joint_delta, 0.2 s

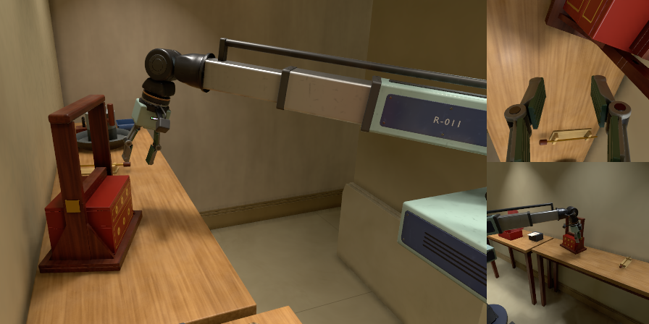R joints -51 97 147 147 5 -78 42, 548 656 153, 14 31 -94, -18 94 29, 46. Torso joints 579. Camera -361 736 440, 88 -34 -32, -36 -93 1

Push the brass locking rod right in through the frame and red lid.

R540488514514520531326500
